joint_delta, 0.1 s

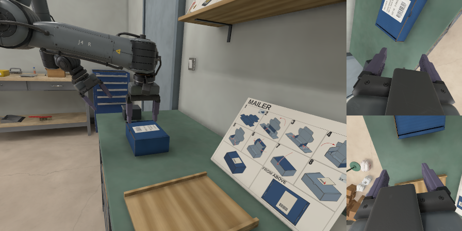R joints -14 -6 20 102 -75 -82 -23, 302 -232 192, 3 14 -99, 98 -22 0, 80. L joints 11 36 -97 108 47 -51 -32, 250 69 191, 55 -20 -81, -84 -13 -53, 80. Torso joints 758. Base. Camera 10 -796 395, 58 76 -29, 81 -59 6

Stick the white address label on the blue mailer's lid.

done
